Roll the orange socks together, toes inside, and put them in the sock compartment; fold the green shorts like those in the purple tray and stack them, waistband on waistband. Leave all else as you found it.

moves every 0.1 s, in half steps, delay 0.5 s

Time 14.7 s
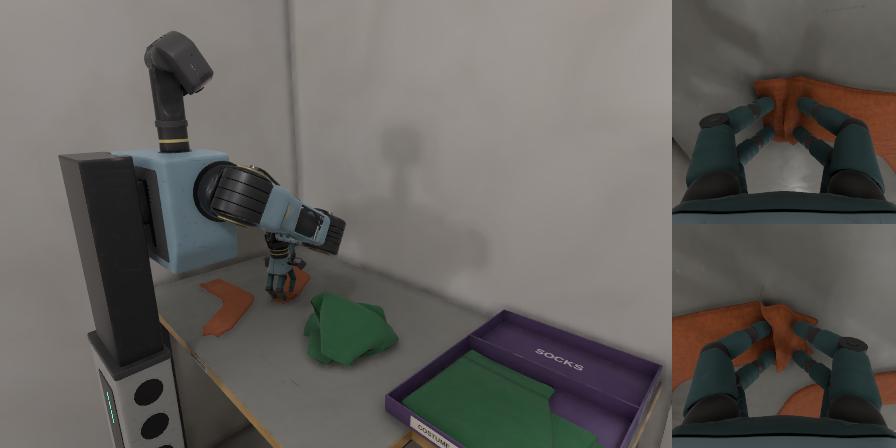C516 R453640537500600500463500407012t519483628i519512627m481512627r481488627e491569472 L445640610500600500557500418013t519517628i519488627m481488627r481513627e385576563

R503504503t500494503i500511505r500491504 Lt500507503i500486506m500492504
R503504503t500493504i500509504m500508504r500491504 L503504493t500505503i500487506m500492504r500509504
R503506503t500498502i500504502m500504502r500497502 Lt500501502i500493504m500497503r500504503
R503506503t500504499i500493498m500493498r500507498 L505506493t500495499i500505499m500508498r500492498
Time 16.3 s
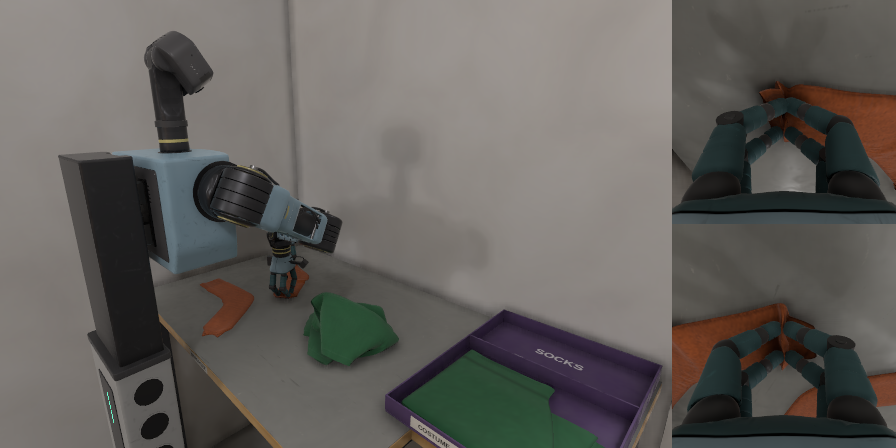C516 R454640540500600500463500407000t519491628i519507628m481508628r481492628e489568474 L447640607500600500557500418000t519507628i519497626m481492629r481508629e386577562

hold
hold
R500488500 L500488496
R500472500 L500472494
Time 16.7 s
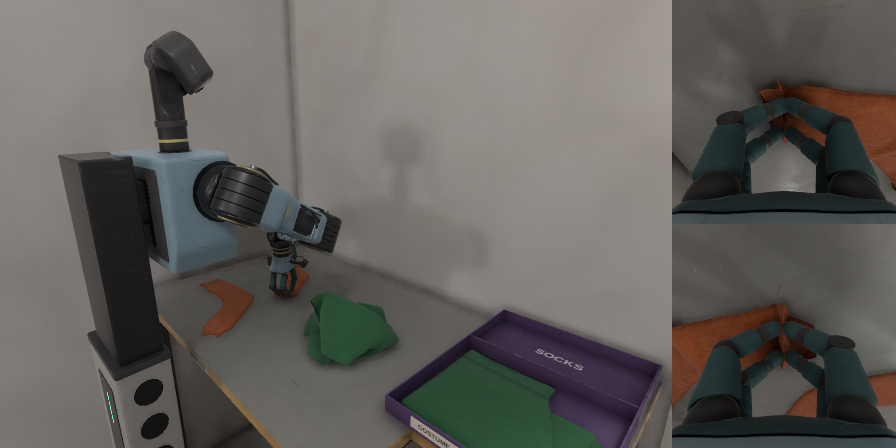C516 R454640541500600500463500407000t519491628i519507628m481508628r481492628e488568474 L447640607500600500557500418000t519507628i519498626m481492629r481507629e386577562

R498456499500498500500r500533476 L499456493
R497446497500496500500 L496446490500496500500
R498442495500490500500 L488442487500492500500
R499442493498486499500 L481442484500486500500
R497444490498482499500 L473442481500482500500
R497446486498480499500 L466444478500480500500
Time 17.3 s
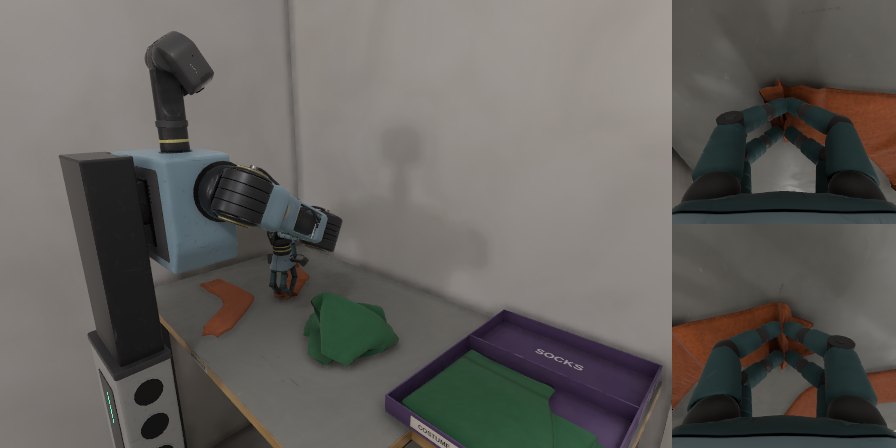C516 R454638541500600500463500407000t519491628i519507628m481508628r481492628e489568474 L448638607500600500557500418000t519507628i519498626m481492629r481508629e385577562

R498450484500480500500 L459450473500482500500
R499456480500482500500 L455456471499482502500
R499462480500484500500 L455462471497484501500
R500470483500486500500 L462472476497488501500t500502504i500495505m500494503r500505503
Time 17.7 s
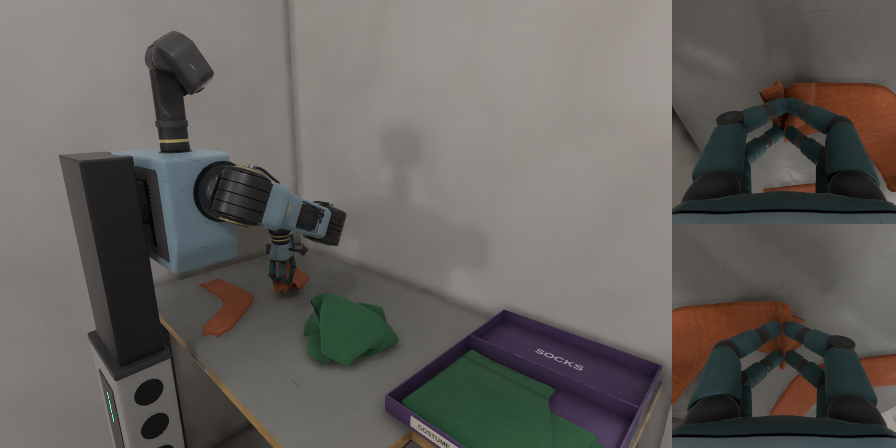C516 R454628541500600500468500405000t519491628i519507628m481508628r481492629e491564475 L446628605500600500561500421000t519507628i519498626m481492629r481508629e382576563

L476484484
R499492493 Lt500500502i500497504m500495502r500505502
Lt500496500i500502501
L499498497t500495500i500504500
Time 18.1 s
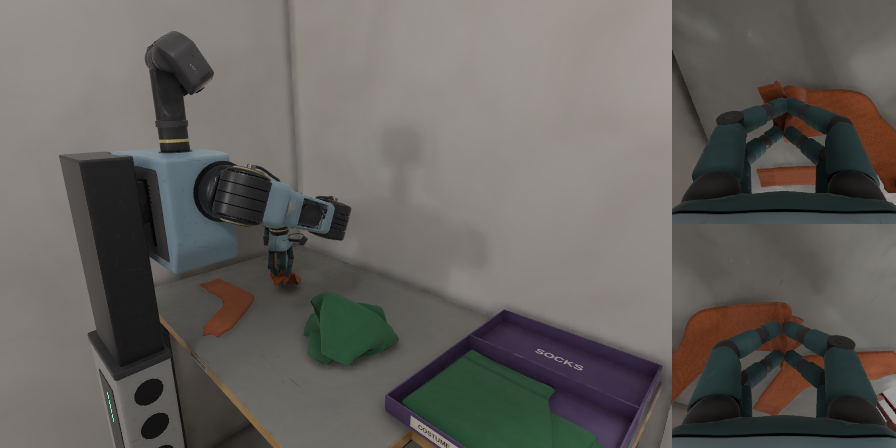C516 R454621539500600500479500402000t519491628i519507628m481508628r481492629e494561474 L439621601500600501569500427000t519507628i519498626m481492629r481507629e374577563

Lt500495500i500505500
Lt500494500i500506500
Lt500495497i500507497m500506498r500494498
Lt500494497i500508496m500507498r500493498
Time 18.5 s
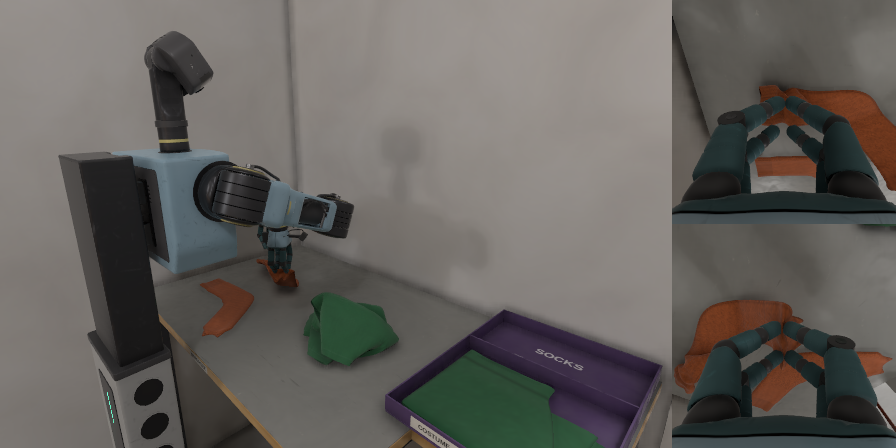C516 R454618537500600500483500401000t519491628i519507628m481508628r481492629e496559473 L435618599500600500572500430000t519509631i519493631m481487631r481512631e369577563

Lt500495497i500507496
L500498496t500498498i500503497m500503500r500498500
L500500494t500504499i500497498m500498501r500503501
L499500493t500507499i500494499m500496501r500505501
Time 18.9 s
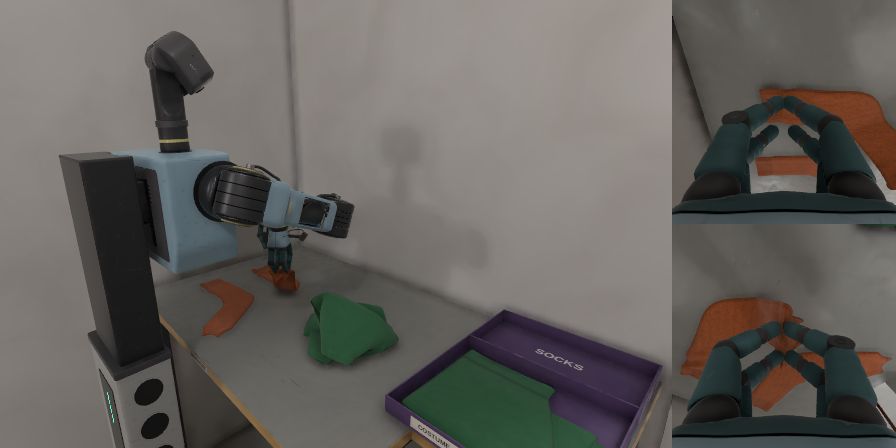C516 R454618537500600500483500401000t519491628i519507628m481508628r481492629e496559473 L435618599500600500572500430000t519506633i519494633m481487631r481512631e369577563

L499502493t500508500i500492500m500494501r500507501
L497502492500502500500r500505501
L497504492t500505500i500494500m500494500r500506500
L497506490m500496500r500504500
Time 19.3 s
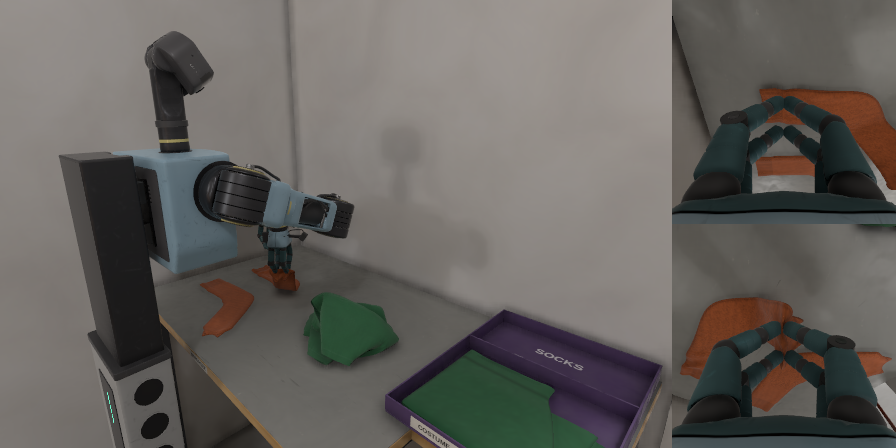C516 R454618537500600500483500401000t519491628i519507628m481508628r481492629e496559473 L435618598500600500572500430000t519506631i519493632m481492630r481507630e369577563

L496508490t500504500i500495500m500495500r500505500
L496510490502502501500
L496510490t500505500i500495500m500494500r500506500
L496514490i500496500
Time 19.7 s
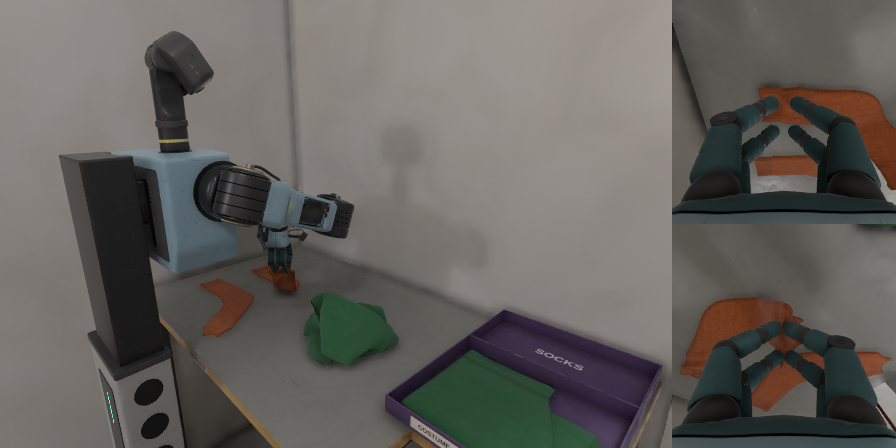C516 R454618537500600500483500401000t519491628i519507628m481508628r481492629e496559473 L435618598500600500571500430012t519515631i519486631m481487631r481513631e369577562

L494516489500502500500t500506500i500494500m500494500r500506500
L492520488
L494520489t500506500i500494500m500494500r500506500
L494522487500502500500
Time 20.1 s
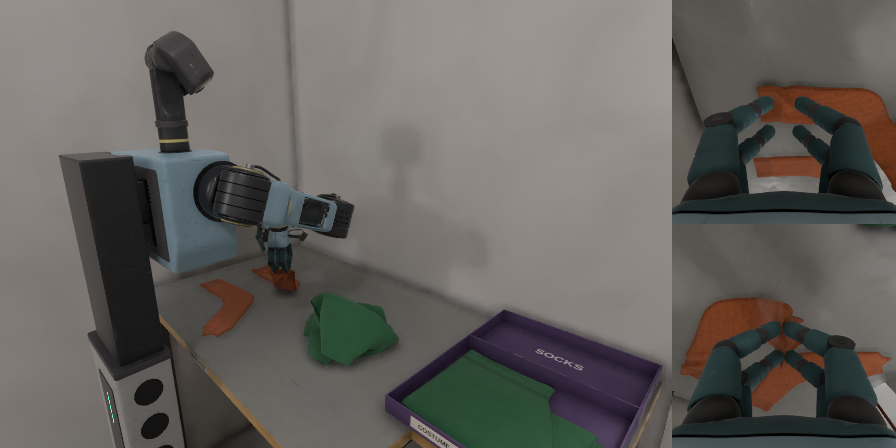C516 R454618537500600500483500401000t519491628i519507628m481508628r481492629e496559473 L435620597500600500571500429021t519519631i519481631m481482631r481518631e368578562

L494522487t500505500i500495500m500494500r500506500
L494522487i500496500m500496500r500504500
L494522489500502500500t500504500i500495500m500495500r500505500
L494524489t500503500
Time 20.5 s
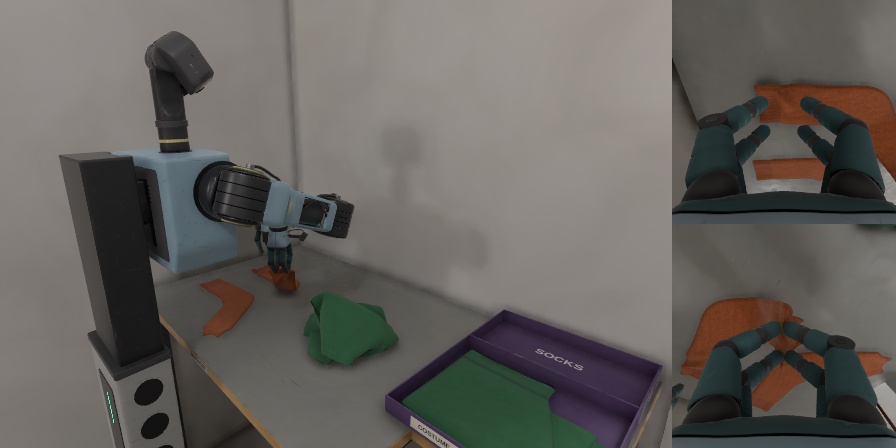C516 R454618537500600500483500401000t519491628i519507628m481508628r481492629e496559473 L434623595500600500570500429033t519525631i519475631m481476631r481525631e366579561

L493524491t500504500i500495500m500496500r500504500
L493528491m500497500r500503500
L493534491t500504500i500496500m500496500r500504500
L494540489
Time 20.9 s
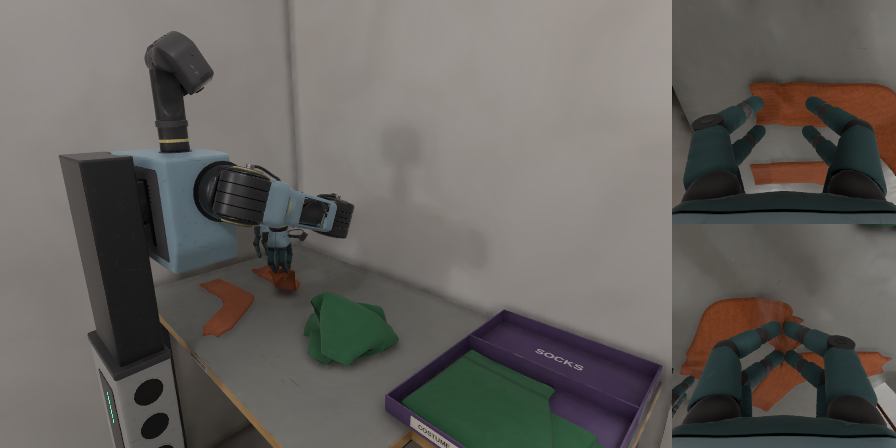C516 R454618537500600500483500401000t519491628i519507628m481508628r481492629e496559473 L433627594500600500569500428044t519530631i519470631m481470631r481530631e365580560

L496540490
L497528492
L498514495
hold
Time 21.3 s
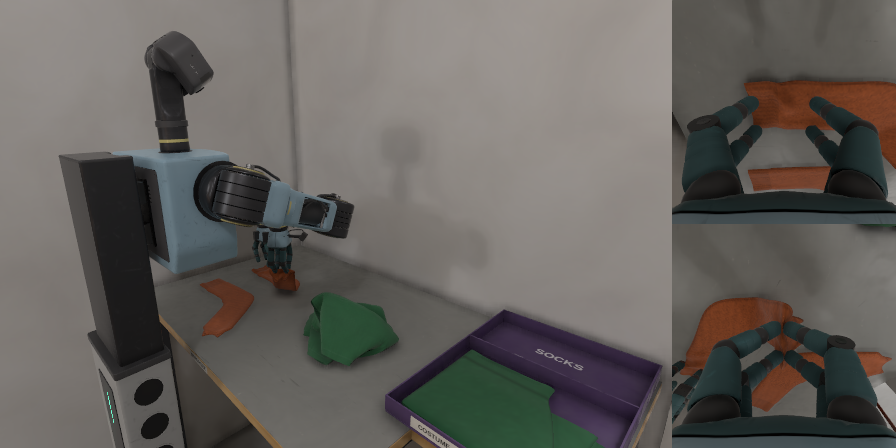C516 R454618537500600500483500401000t519491628i519507628m481508628r481492629e496559473 L432631592500600500569500428052t519534631i519466631m481466631r481534631e364581558

hold
hold
hold
L501502498
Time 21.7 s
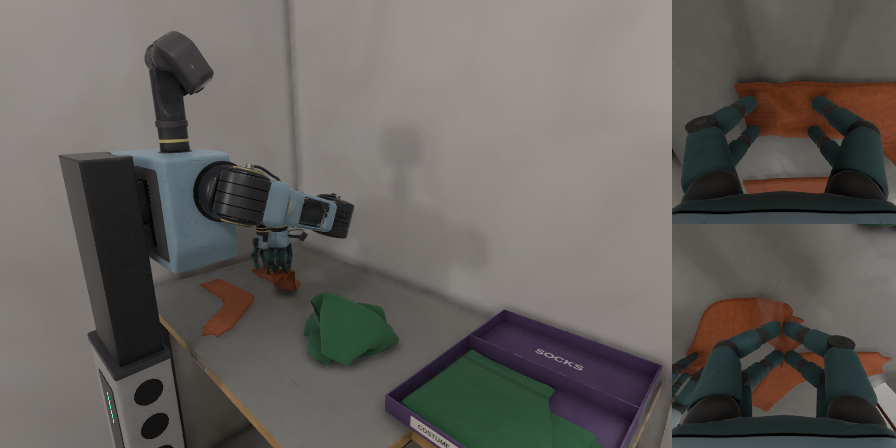C516 R454618537500600500483500401000t519491628i519507628m481508628r481492629e496559473 L431637591500600500569500428057t519537631i519464631m481464631r481536631e363582557

L501506498
L501508498
L501508498
L501510498
L499510497
L499498497
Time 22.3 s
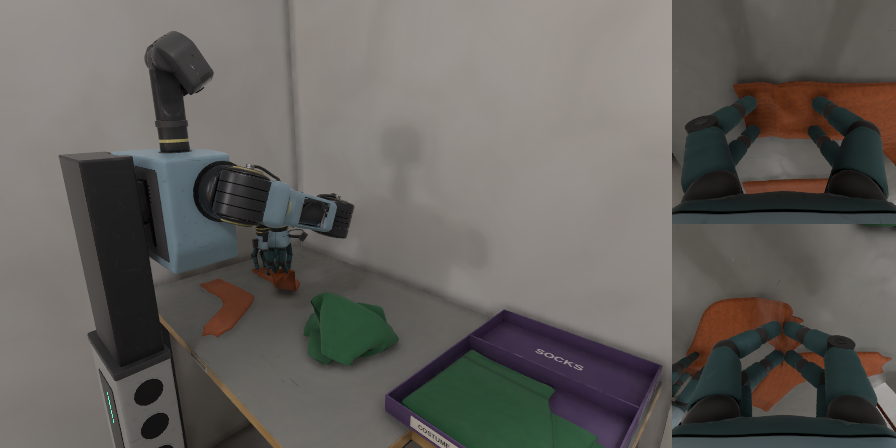C516 R454618537500600500483500401000t519491628i519507628m481508628r481492629e496559473 L431638591500600500569500428057t519537631i519464631m481464631r481536631e363583557

hold
hold
Lr500501500
Li500499500
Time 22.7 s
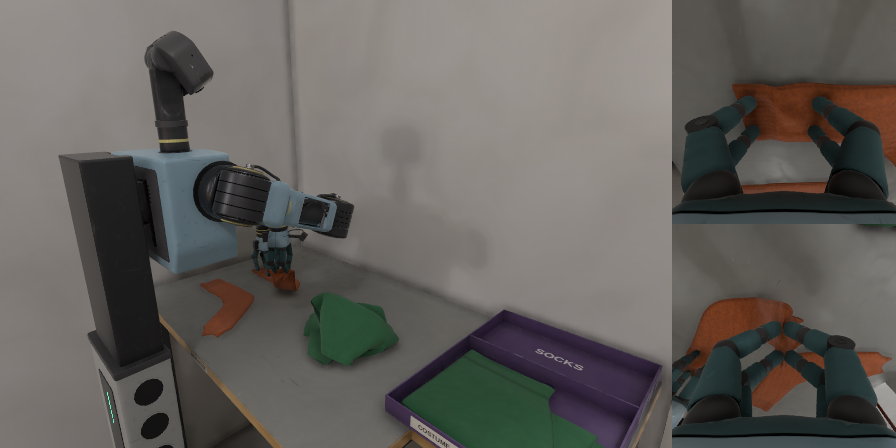C516 R454618537500600500483500401000t519491628i519507628m481508628r481492629e496559473 L431639591500600500569500428057t519537631i519463631m481463631r481536631e363583556

hold
hold
L499500497
L499502497
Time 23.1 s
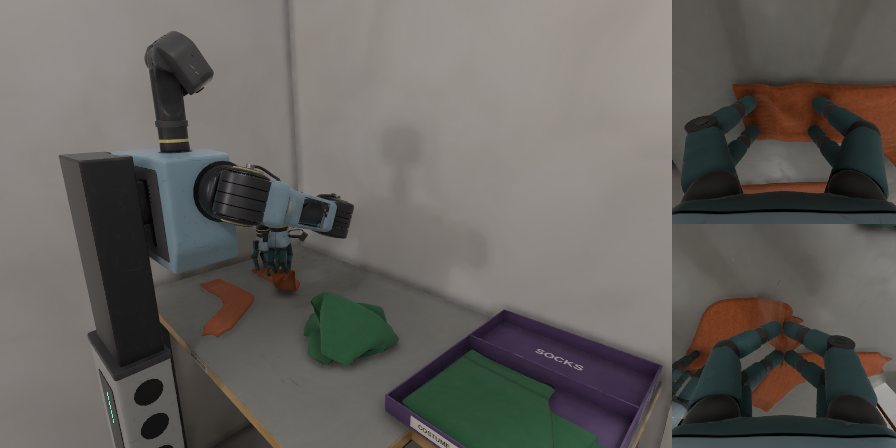C516 R454618537500600500483500401000t519491628i519507628m481508628r481492629e496559474 L431639591500600500569500428057t519537631i519463631m481463631r481537631e363583556

hold
Lt500498500i500502500m500502500r500498500
L499502497t500494499i500508499m500508499r500492499
Lt500488498i500518497m500518497r500482497
L499504497t500485497i500523495m500523495r500477495
Lt500489498i500516497m500515497r500484497
Lt500494500i500507500m500506500r500493500
Li500500502m500500502r500500502
Lt500499502i500498502m500498502r500502502
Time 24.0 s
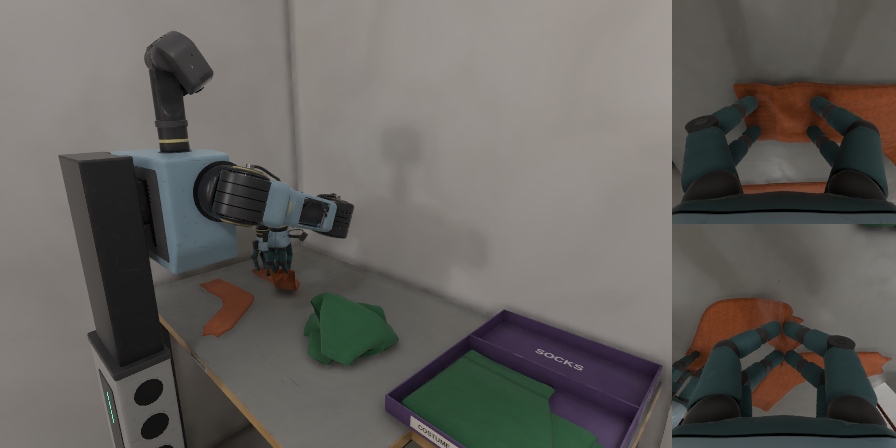C516 R454618537500600500483500401000t519491628i519507628m481508628r481492629e496559474 L431639591500600500569500428050t519533630i519467631m481467630r481533630e363583556

L501502498i500497502m500498502r500503502
hold
hold
Lt500502501i500496501m500496501r500504501
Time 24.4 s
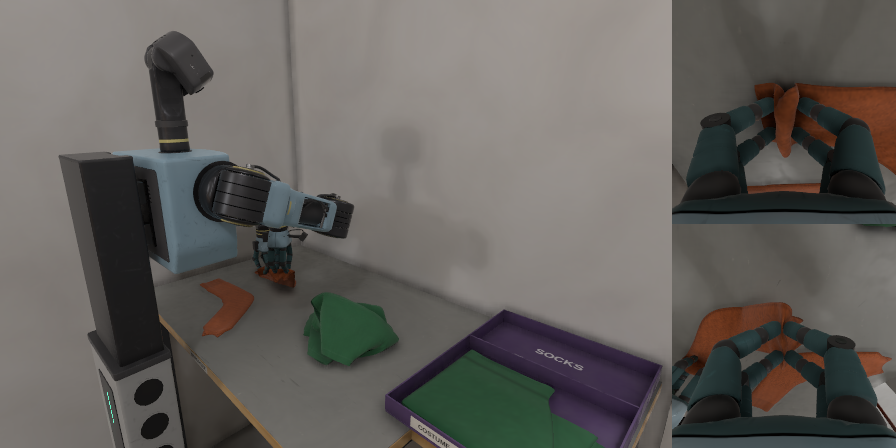C516 R454618537500600500483500401000t519491628i519507628m481508628r481492629e496559474 L431640591500600500569500428020t519520629i519484628m481484628r481516628e363583556

Lt500508501i500491501m500491501r500509501
Lt500512501i500486501m500486501r500514501
L499504497t500512501i500487501m500486501r500513501
Lt500510501i500488501m500488501r500512501
L499504497t500507501i500491501m500491501r500509501
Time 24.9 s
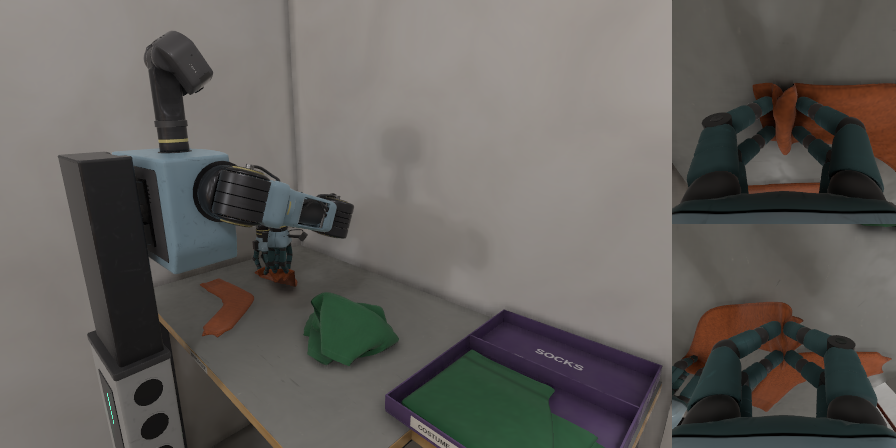C516 R454618537500600500483500401000t519491628i519507628m481508628r481492629e496559474 L431639591500600500569500428021t519520630i519482630m481483630r481518630e363583556

L499502497t500506501i500493501m500493501
Lt500501500i500498500m500499500r500501500
L499504497t500494499i500509499m500509499r500491499
Lt500487497i500519496m500519496r500481496
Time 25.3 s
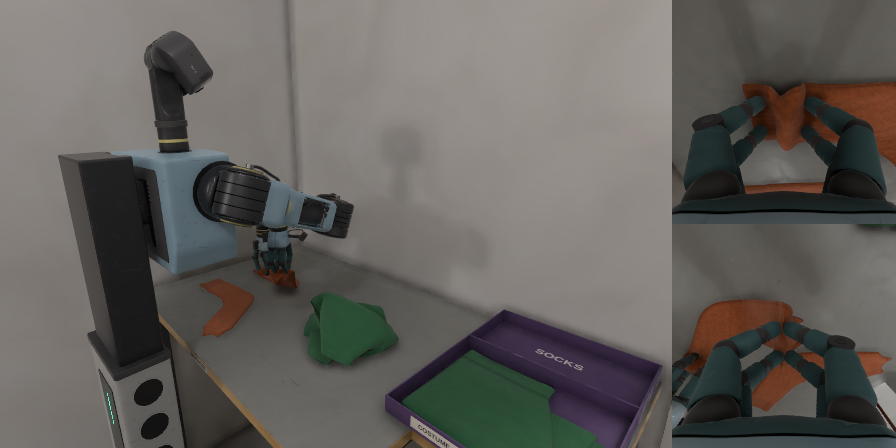C516 R454618537500600500483500401000t519491628i519507628m481508628r481492629e496559474 L431639591500600500569500428042t518530631i519471630m481471630r481529631e363583556

L499502497t500483496i500526493m500526493r500475493
Lt500485497i500522494m500521494r500479494
L499500497t500491499i500511498m500511498r500489498
L499500497t500497501i500501502m500501502r500499502
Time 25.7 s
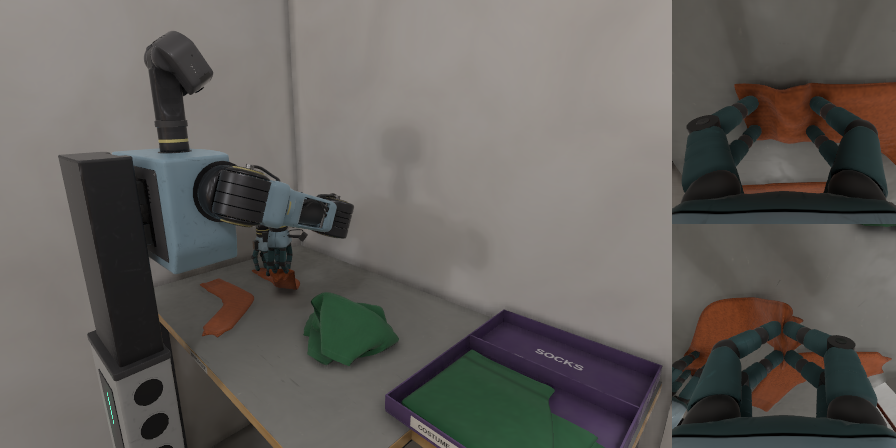C516 R454618537500600500483500401000t519491628i519507628m481508628r481492629e496559474 L431639591500600500569500428052t518534631i519466631m481466631r481534631e363583556

L499502497t500500502i500496503m500497503r500502503
Lt500501502i500496503m500496503r500503503
L499504497i500496502r500503502
Li500497502m500497502r500503502
